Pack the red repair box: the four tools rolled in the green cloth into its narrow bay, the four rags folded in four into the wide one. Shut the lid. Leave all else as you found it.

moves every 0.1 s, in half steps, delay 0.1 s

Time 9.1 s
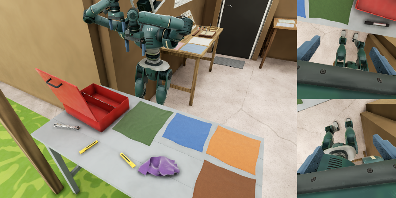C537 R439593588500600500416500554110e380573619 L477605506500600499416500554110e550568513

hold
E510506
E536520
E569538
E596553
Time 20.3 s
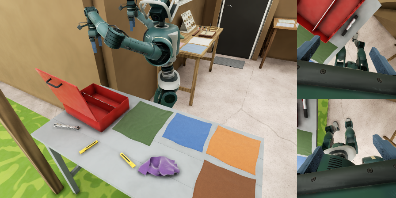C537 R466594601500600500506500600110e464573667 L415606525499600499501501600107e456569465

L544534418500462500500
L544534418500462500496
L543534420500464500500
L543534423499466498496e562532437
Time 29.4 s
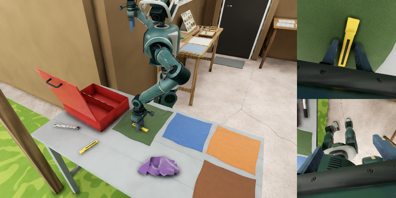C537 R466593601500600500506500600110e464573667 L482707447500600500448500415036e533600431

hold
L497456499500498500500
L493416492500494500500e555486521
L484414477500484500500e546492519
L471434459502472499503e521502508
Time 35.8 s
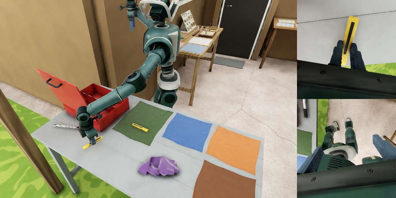C537 R466593601500600500506500600110e464573667 L422694407500600499560499420017e489611432

L581494507502538499500
L577496519500538500500
L568498532500538500500
L561500540500536500500
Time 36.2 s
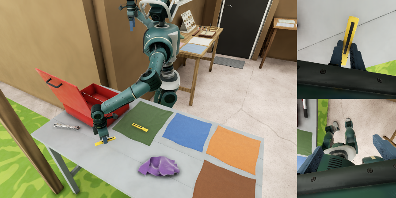C537 R466593601500600500506500600110e464573667 L439693410500600499535500406017e506605428

L558500549500536500500
L556500558502538499500
L552502560502538499500e548486502
L550502561500536500500e549490503
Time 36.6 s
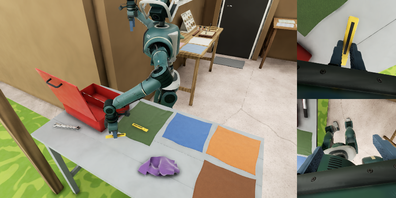C537 R466593601500600500506500600110e464573667 L451693421500600500507500400017e517601428

L551502562500536500500e545486505
L551502562502538499500
L551502562501538497500
L551502562500536500500
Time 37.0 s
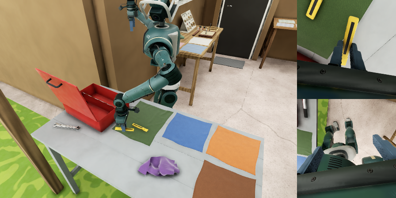C537 R466593601500600500506500600110e464573667 L462693434500600500480500402017e526597430

L550504561500536500500
L550508561500536500500
L542530550502530499500
L532552537502522499500
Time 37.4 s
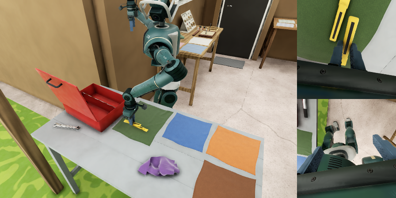C537 R466593601500600500506500600110e464573667 L473695447500600499455499411017e529594431

L514548520500512500500
L504530507
hold
hold
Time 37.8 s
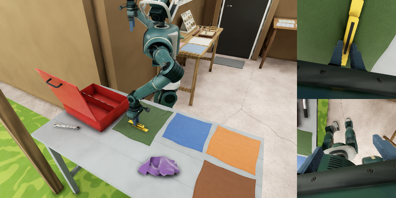C537 R466593601500600500506500600110e464573667 L476703451500600500448500415017e525596430

hold
hold
L500504500
L500508500
hold
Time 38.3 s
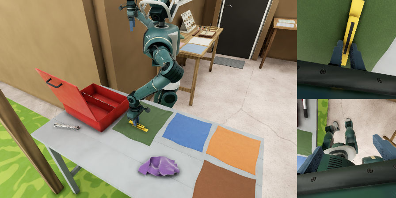C537 R466593601500600500506500600110e464573667 L476704451500600500448500415017e524596430

hold
hold
L500500500500500500519
hold
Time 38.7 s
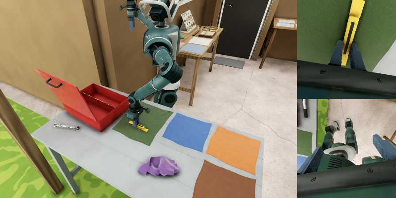C537 R466593601500600500506500600110e464573667 L476704451500600500448500415018e524596430

hold
hold
hold
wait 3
L499460498e530492508
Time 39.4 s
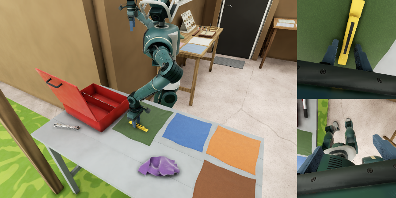C537 R466593601500600500506500600110e464573667 L475704451500600500448500415036e524596429

L495422496501502502500e558476514
L481412484507504508500e558478519
L464424471511506514503e550482517
L448436456516508519500e538496512
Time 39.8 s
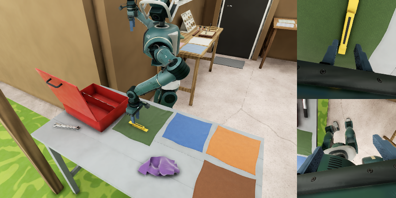C537 R466594601500600500506500600110e464573667 L473690449496600503446500416036e536592433

L440446450518510522505
L434448449517510525500
L434448449517510525500
L435452450519512524500
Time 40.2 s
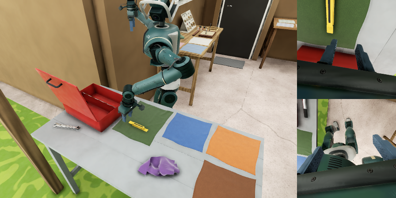C537 R466593601500600500506500600110e464573667 L460678438481597516441501420042e539594433

L431454451519512524500
L427458455520512525500
L424462459520510525503
L422470463520510525500
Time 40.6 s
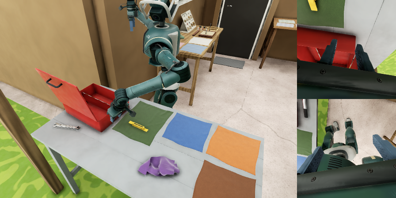C537 R466593601500600500506500600110e464573667 L445668428466589532434502425043e531600431

L419476470522510524500
L415484474522510524500
L412490478522510524500
L413494480522510522500
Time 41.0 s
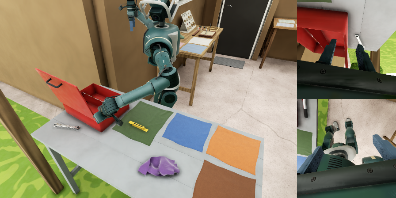C537 R466593601500600500506500600110e464573667 L427664422455575548428501431045e514604428

L414494482522510522500
L428496485519506519500
L443498487514504515500
L453498488512504512500
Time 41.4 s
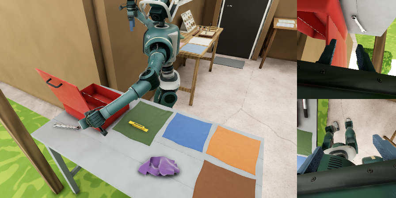C537 R466593601500600500506500600110e464573667 L411663418449560562423501436045e492609431

L462498490509504511500
L478500495
L493500497501500502500
hold
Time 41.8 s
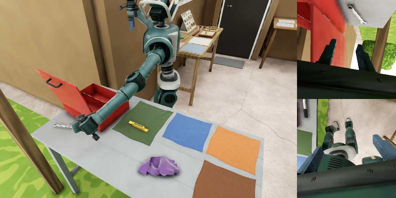C537 R466593601500600500506500600110e464573667 L404663417448553566421500438045e480613436

hold
R500502500 L500502500
R500512500e500510500 L500510500e500506500
R500526500e500526500 L502524499e498522501
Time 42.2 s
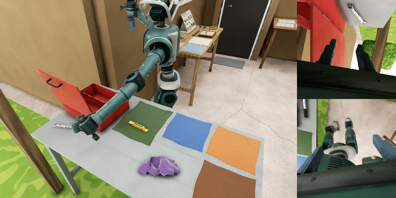C537 R466594601500600500506500600110e464574667 L404663417448553566422500438045e480614436

R498538501e500538500 L499540498e497536502
R498548501e501546502 L499552498e495548503
R500552500e499548503 L500552500e495550503
R502546499e498544501 L500546500e498544501
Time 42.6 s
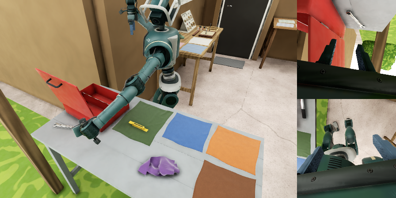C537 R466603601500600500506500600110e464583667 L404672417447553566422500438045e479623436

R500540500e500542500 L500540500e500542500
R500542500e500542500 L500540500e500542500
R500540500e500540500 L500542500e500540500
R500540500e500540500 L500542500e500540500
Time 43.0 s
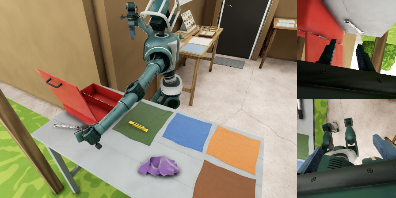C537 R466612601500600500506500600110e464592667 L404681417447553566422500438045e479632436

R500538500e500540500 L500538500e502540499
R500538500e500540500 L500538500e502540499
R500536500e501540497 L500536500e503538498
R500528500e501532497 L500526500e507530496
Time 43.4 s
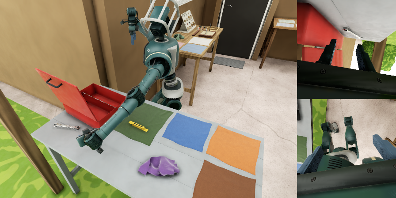C537 R466621601500600500506500600110e464601667 L404690417448553566422500438045e479641436

Re501516497 L500512500e505514497
hold
hold
hold
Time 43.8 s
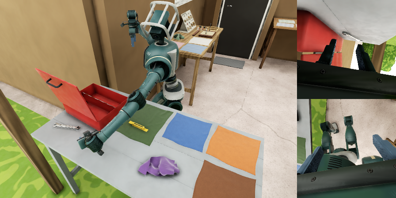C537 R466623601500600500506500600110e464603667 L404692417447553566422500438045e480643436

hold
L484508519501498502500
L465514539501496502500
L458514546500496500500
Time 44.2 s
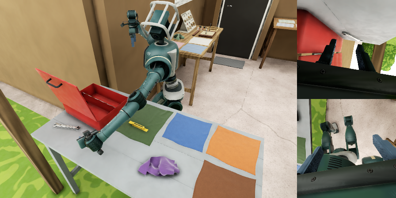C537 R466623601500600500506500600110e464603667 L401694421446553566422500437045e481642435

L458514546500496500500
L456516547502496499500
L456516547
L458516546500496500500
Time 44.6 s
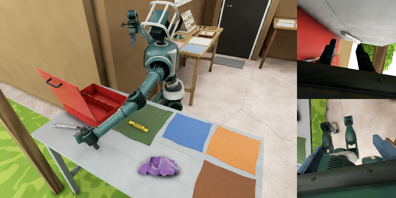C537 R466623601500600500506500600110e464603667 L391697431445553565424500435045e479642436

L463516543
L477510528500498500500
hold
hold
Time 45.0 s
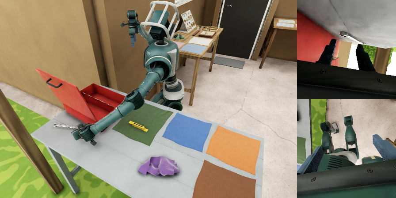C537 R466623601500600500506500600110e464603667 L386699437444553564425500434045e478643437

hold
hold
L487506517
L476512533
L469516542
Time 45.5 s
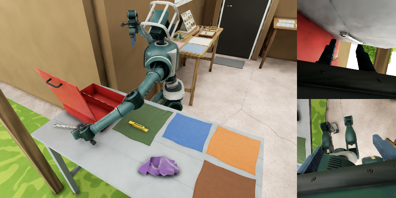C537 R466623601500600500506500600110e464603667 L384700441444553564425500434045e476643438

L472514538
L476514533
L480516526
L489516513
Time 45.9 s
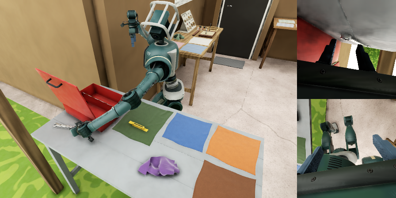C537 R466623601500600500506500600110e464603667 L378704448444553564425500434045e472645440

L496512505
hold
L500502500
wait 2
L500502500500500500460
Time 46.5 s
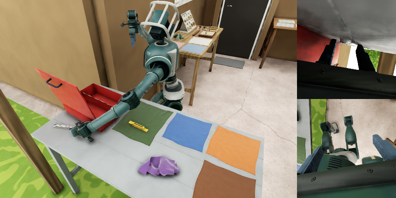C537 R466623601500600500506500600110e464603667 L378705448444553564425500434045e472646441

L500502500500500500460
L500500500500500500461
hold
hold
